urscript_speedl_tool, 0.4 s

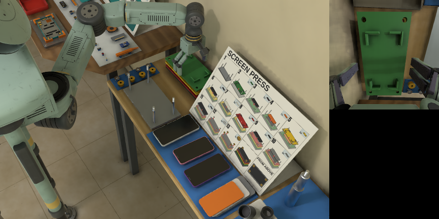R 100 1026 1081, 0 100 0, -84 0 -54, 120. Camera 1099, -1 77 64, 100 1 0

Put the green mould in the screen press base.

speedl(in_tool([-0.001, 0.000, 0.037, 0.00, 0.00, 0.00]), a=5)
rq_move(0)
